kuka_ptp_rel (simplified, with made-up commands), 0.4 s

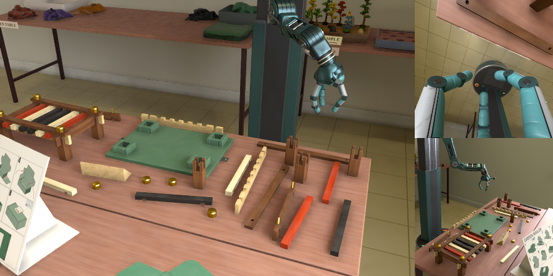R joints -33 9 81 32 -64 126, 386 264 875, 0 0 -100, -17 -99 0, 49, tips 0 -33 152, 28 16 152, -28 16 152. Torso joints 835. Base. Camera 1784 330 1466, -83 -30 -47, -34 94 0

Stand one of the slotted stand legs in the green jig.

PTP_REL {A1 -0.02, A2 0.41, A3 -0.76, A4 0.14, A5 0.20, A6 -0.11}
GRIP(49.4)
SET_base({forward 6.0, left -0.2, turn_left -2.35})
